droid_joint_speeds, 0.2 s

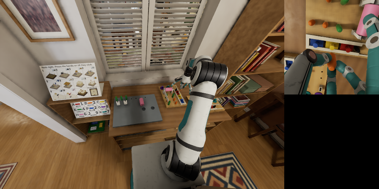R joints 28 38 80 0 62 16, 624 -278 183, 0 -2 -100, 71 -70 1, 11, tips 0 -13 145, 89 -29 146, 8 11 146, -8 10 146, -89 -29 145. Torso joints 644. Base. Head -8 48. Camera 35 198 809, 65 -10 -75, -14 -99 2

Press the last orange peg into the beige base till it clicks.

[0.33, 0.32, -0.44, -0.03, 0.11, -0.32, 0.83, 0.000, 0.000, 0.000, 0.000, 0.000, 0.000, 0.000, 0.000, 0.000, 0.000, 0.000, 0.000, 0.000, 0.000, 0.000, 0.000, 0.000, 0.000, 0.00, 0.00, 0.00]
